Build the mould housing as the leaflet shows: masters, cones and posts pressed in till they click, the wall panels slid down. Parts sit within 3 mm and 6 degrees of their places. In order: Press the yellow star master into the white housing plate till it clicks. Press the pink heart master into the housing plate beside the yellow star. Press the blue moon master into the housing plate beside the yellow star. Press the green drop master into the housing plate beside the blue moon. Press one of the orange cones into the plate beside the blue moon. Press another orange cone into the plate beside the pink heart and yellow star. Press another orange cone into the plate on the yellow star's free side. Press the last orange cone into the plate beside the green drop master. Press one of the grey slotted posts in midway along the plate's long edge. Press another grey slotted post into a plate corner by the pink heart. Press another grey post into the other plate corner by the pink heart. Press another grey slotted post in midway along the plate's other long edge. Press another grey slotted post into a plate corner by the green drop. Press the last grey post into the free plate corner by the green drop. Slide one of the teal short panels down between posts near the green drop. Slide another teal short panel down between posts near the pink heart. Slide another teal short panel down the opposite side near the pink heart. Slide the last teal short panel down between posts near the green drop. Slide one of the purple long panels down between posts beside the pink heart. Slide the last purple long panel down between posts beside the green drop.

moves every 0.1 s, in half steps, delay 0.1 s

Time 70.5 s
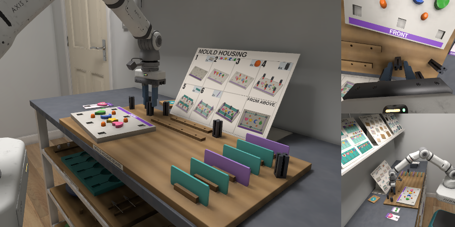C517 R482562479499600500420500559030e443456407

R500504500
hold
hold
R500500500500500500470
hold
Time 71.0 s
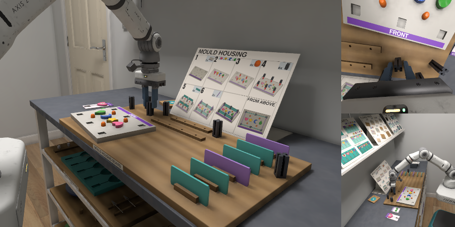C517 R482563479499600500420500559030e443457408

hold
hold
hold
hold
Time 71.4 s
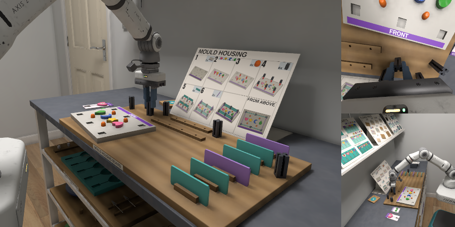C517 R482563479499600500420500559019e443457408

R500496500
R498480499500502500500
R495460497500506500500
R484440483500512500500
R468432469500520500500
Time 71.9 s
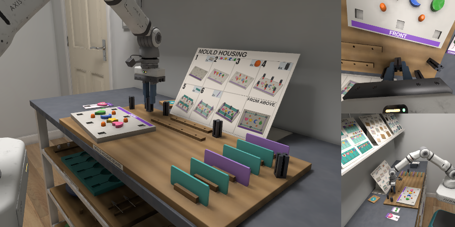C517 R481557479499600500421500562019e442455406

R447448449500526500500
R433474436498528500500
R436500437498526500500
R446518447500522500500
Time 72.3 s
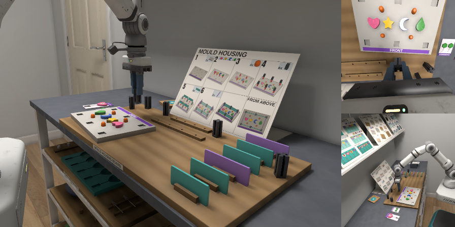C517 R469548468500600500434500576019e435443396

R463532466500516500500
R479536480499510502500
R492530492499506502500
R497522497500502500500
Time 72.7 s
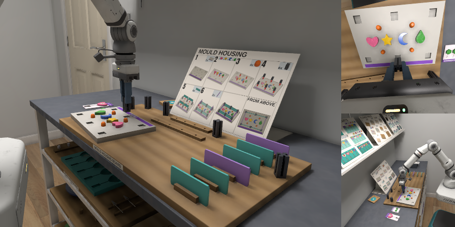C517 R462555461499600499443500582019e431439393

hold
hold
hold
R502506500
R502512501
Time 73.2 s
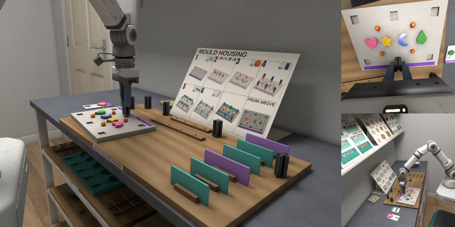C517 R462557461499600499443500582019e431440394

R502514501
R500510500
R500512498
R500518500
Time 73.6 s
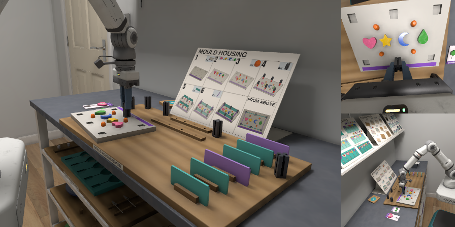C517 R463559461499600499443500582019e432441395

R500518500
R500522500
R500524500
hold
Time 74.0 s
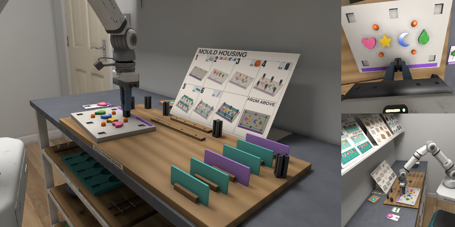C517 R462560461500600500443500582019e432441396

R500516500
R500508500
R500506500
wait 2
R500500500
hold
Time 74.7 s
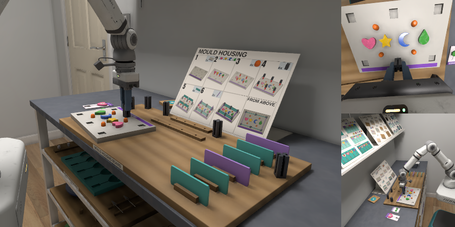C517 R462560461499600500443500582019e432441396

hold
hold
R500500500500500500510
R500500500500500500508
hold
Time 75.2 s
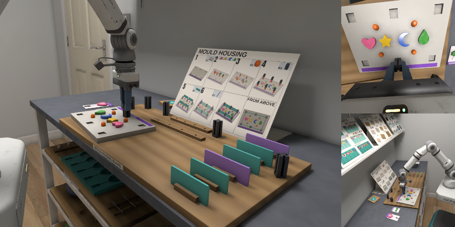C517 R462560461499600500443500582019e432441395

hold
R500494500
R500480500
R507464503500498500500
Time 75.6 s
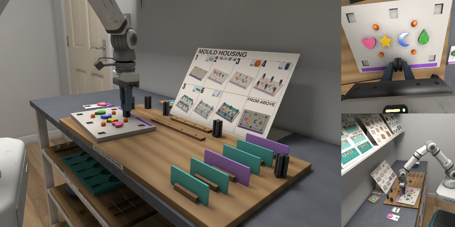C517 R463560461499600500443500582027e432441395

R521450511500490500500
R545452526500476500507
R574470544500458500500
R593490554500444500500
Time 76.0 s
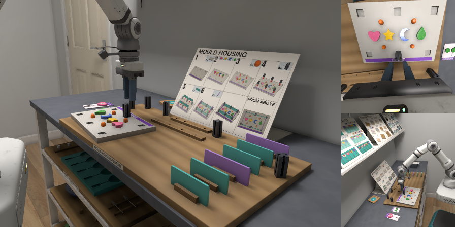C517 R467551464499600500436500577027e433440393

R595498555500440500500
R586502549500446500500
R574506542500454498500
R560512535500464498500
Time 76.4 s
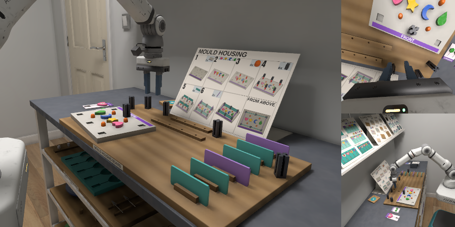C517 R487549475499600500411499545034e443451402

R543518527502476500500
R528522516502486500500
R512520507
R502514501500498498500
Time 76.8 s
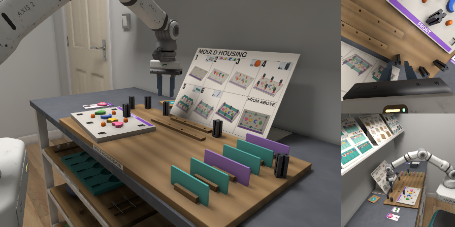C517 R497553481499600500403499526034e450460407

hold
R498502500
hold
hold
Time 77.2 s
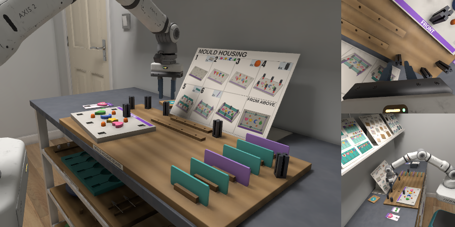C517 R497555481500600500403500525034e450461408

R500510498500500500496
R498520499
R498528499
R498528500
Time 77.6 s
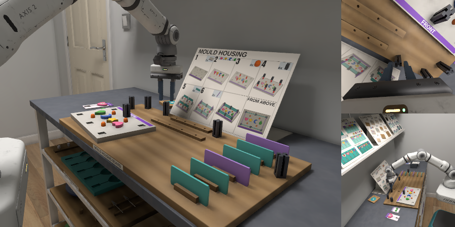C517 R497557481500600499403500525030e450462408

R500522500
R500516500
R500508500
R500504500500502500470
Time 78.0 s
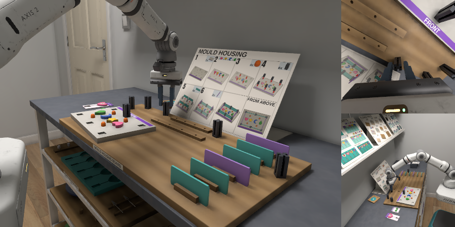C517 R497562481500600499403500525030e451464409

hold
hold
hold
hold
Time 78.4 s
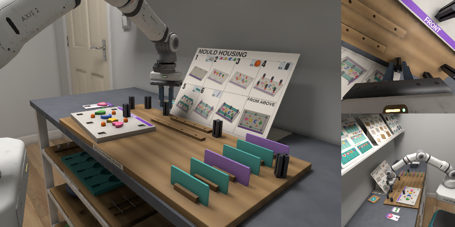C517 R497563481500600499403500526020e451464409

hold
R500496500
R500482498
R497466497500504500500
R492446483500514500500
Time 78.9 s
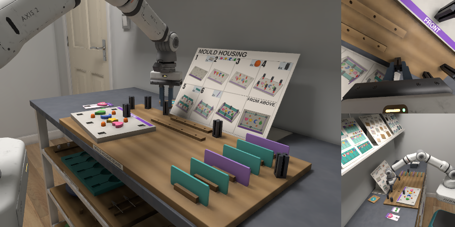C517 R497562481499600499403500526019e451464409

R483438465500522500500
R472446433500532500500
R460464409500542500500
R455482398500546500500
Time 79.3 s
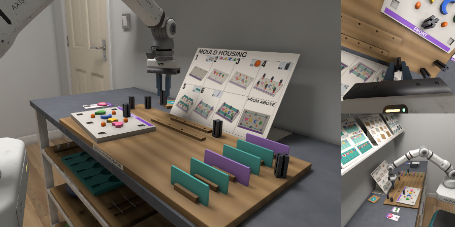C517 R493550473500600500409500541019e447452401

R455494398500546502500
R458502403499544502500
R463508414498538500500
R469516429498530500500
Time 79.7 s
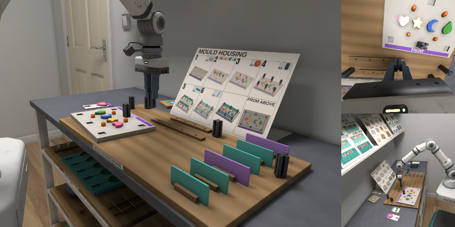C517 R484548452499600500428499569019e439438387

R474524442500522500500
R482530461500516500500
R491532480500510500500
R496528493498506500500
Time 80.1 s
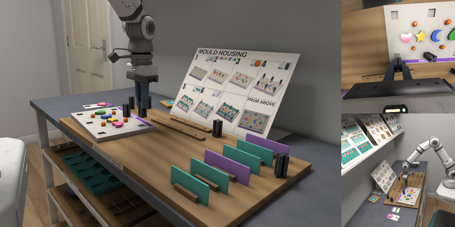C517 R479553439500600500441500581019e436434381

R498518499
R498508500
R500502500
hold
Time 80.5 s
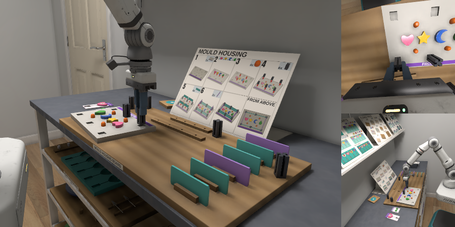C517 R478557438500600499444500583019e437435382

hold
R502504500
R502510500502500501500
R502512500
R500510500500500500500
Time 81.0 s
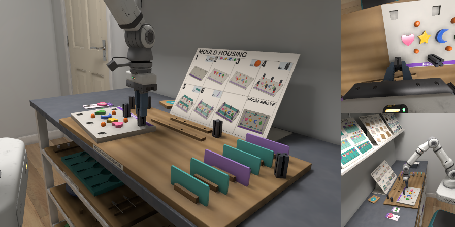C517 R478558438499600500444500583019e438435383

R500512500
R500520500
R500518500
R500522500
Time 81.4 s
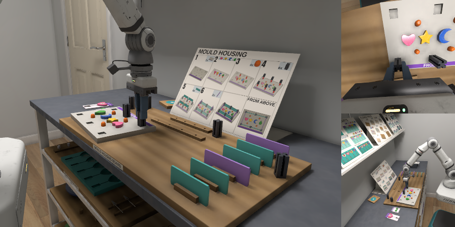C517 R478560438499600500444499583019e439436384

R500524500
hold
R500516500
R500506500
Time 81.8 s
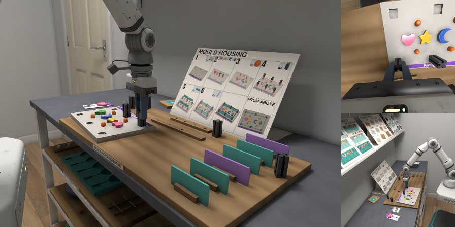C517 R478560438499600500444500583019e439436384

R500504500
hold
hold
R500500500
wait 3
R500500500500500500510
R500500500500500500508
hold
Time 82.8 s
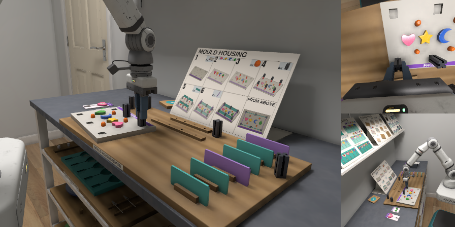C517 R478560438499600500444500583019e439436384

hold
R500494500
R500480500
R504462499
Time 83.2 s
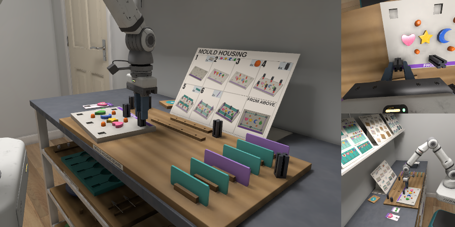C517 R478560438499600500444500583027e439436383

R509442496
R531438493500502500507
R571458487
R605484481500502500500
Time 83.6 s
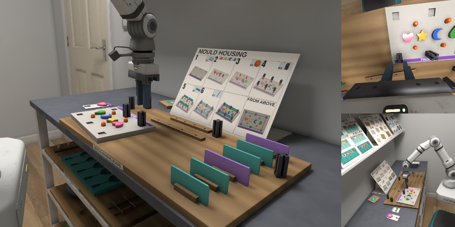C517 R481549437499600500444500583027e436433379

R616498479500504500500
R616498479
R614498479500504498500
R610500480500506498500
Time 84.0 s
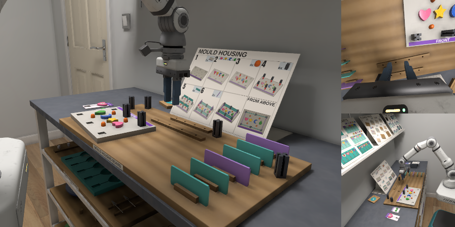C517 R505547433499600500446499584034e448438379

R602502480
R590506483500502500500
R575514486500502500500
R557522490500502498500
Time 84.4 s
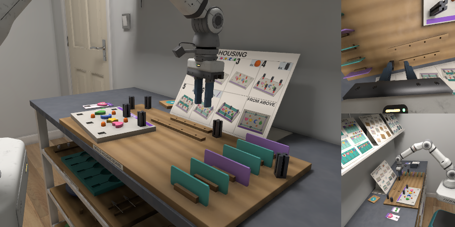C517 R527547429498600500448499585034e460446379

R537528493500502498500
R521530495
R508524498
R500514502
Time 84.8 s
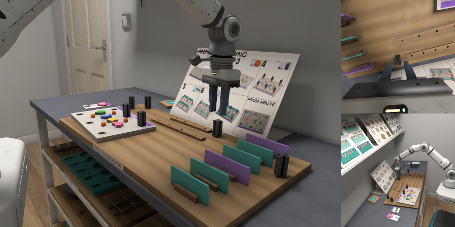C517 R536553427498600500449499586034e467452380

R498506500
hold
hold
hold
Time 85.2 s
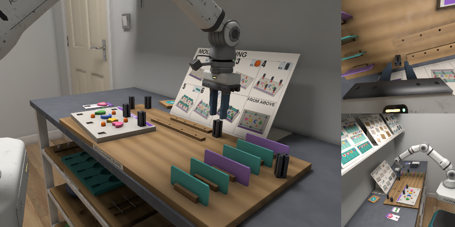C517 R536555427499600500449499586034e468453381

R500510500500500500496
R500522500
R502528500500502500500
R502526500
R500522500
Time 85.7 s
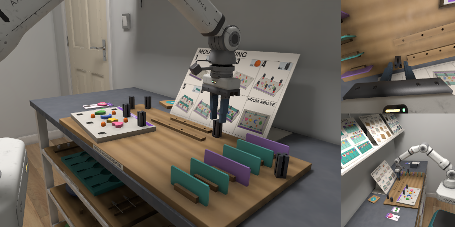C517 R536559427499600500450499586030e469454381

R500516500
R500508500
R500504500500500500470
hold
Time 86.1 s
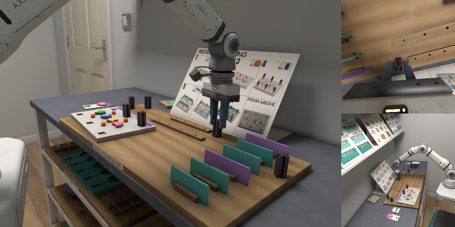C517 R536563427499600500450499587030e470456382

hold
hold
hold
hold
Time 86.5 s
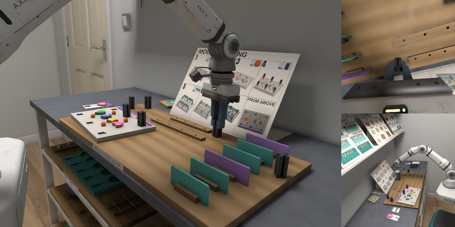C517 R536563427499600500450499587019e470456382

R498496500
R498480500
R494460499
R472440496
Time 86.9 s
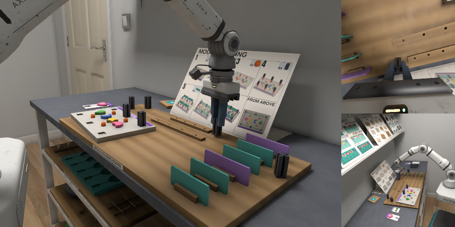C517 R536560427499600500450499587019e469455382

R445434495500498500500
R412448492
R386470488498498500500
R374488487498496500500
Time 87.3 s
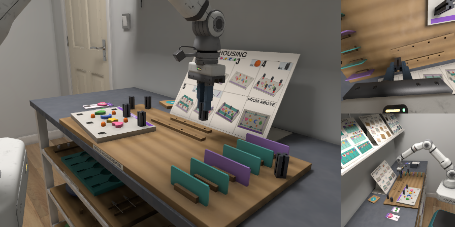C517 R522549426499600500449500586019e459444378

R370496488500496502500
R370500488500496502500
R370502488500496502500
R370502490
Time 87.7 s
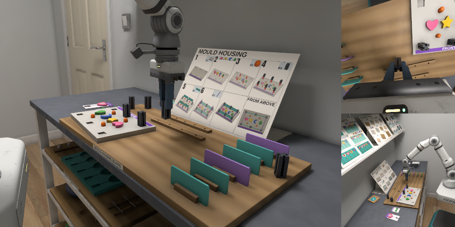C517 R494548424500600500447500585019e442433373

R372500489500496502500
R380502489
R389504490
R406512492500498502500
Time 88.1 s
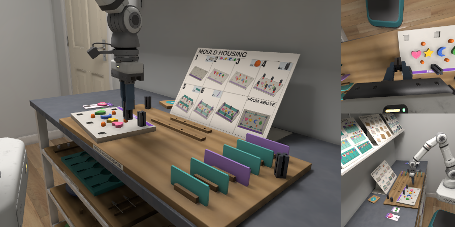C517 R468548421500600500445500583019e428426367

R421520494
R446530496
R467534498
R485530499
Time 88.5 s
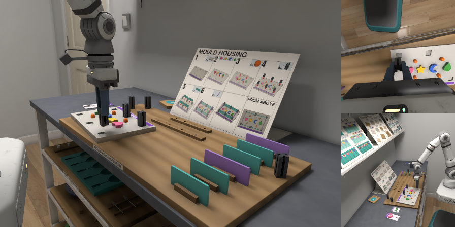C517 R453553420499600500444500583019e421424365

R494520499500498500500
R500510500
R500504500
hold
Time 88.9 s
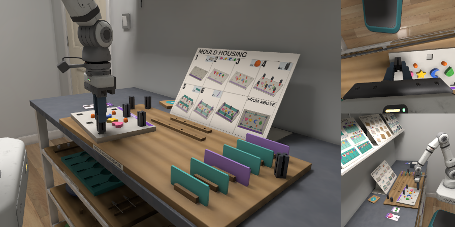C517 R451557420499600500443500582019e422425368

hold
R502504500
R502510501
R502512501
R500512500
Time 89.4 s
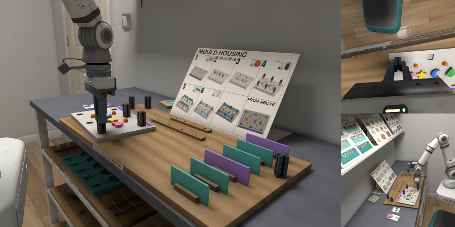C517 R452558420499600500443500582019e423426369

R500514498
R500520500
R500518500
R500522500
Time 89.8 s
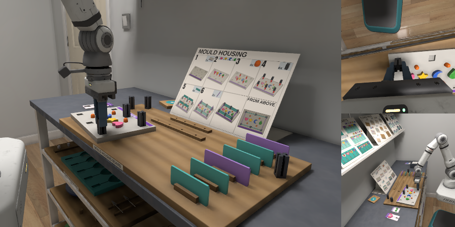C517 R452560420499600499443500582019e424426371

R500524500
hold
R500516500
R500506500
R500504500
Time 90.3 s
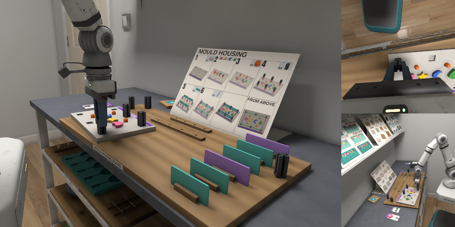C517 R452560420499600500443500582019e424426371

hold
hold
R500500500
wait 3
R500500500500500500510
R500500500500500500508
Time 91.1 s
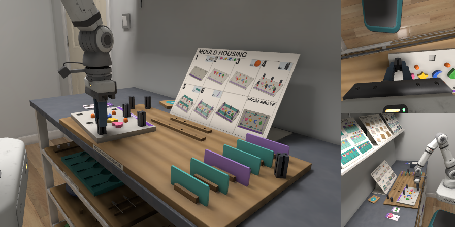C517 R452560420499600500443500582019e424426371

hold
hold
R500494500
R500480500
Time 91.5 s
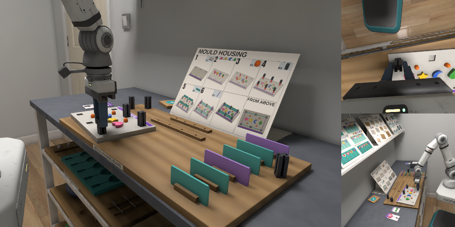C517 R452560420499600500443500582027e424426371

R500460500
R500434500
R517426492500504500507
R557446472500508500500
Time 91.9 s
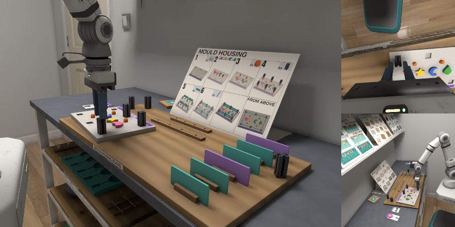C517 R452552420499600500443500582027e420424364

R593472457500512500500
R608490452498516500500
R609498449498518500500
R609500447500518498500
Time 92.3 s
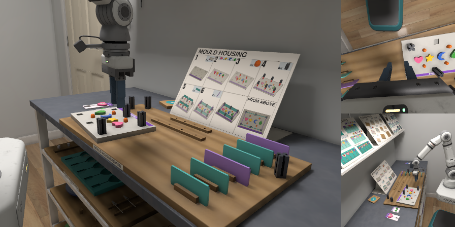C517 R468544412499600500450499587034e423423359

R611502447500520498500
R611500449498520499500
R611502449498520499500
R611502449500522498500
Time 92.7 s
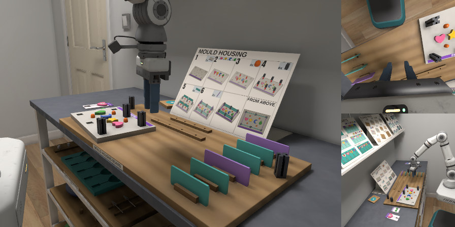C517 R492543401498600500463499593034e433425359

R611502447500524498500
R611500449498522499500
R611500449498522499500
R611502449500522498500
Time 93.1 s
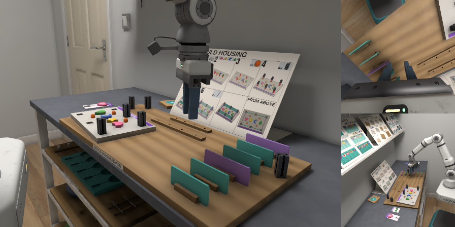C517 R516543390499600500479500598034e447430358

R611502449500522498500
R609502449500520500500
R605502450500518500500
R598506454500516498500
